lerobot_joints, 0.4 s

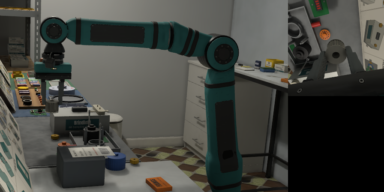R joints -1 3 87 0 90 84, 686 8 152, 0 0 -100, 99 11 0, 40. Base. Camera 708 1407 465, -22 -95 -20, -98 21 6
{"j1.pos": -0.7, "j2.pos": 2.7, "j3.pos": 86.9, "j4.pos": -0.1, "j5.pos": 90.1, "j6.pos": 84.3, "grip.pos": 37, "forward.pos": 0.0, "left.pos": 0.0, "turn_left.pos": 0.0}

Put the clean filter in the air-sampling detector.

{"j1.pos": -3.9, "j2.pos": -6.9, "j3.pos": 96.6, "j4.pos": 0.0, "j5.pos": 90.2, "j6.pos": 87.5, "grip.pos": 1, "forward.pos": 0.0, "left.pos": 0.0, "turn_left.pos": 0.0}
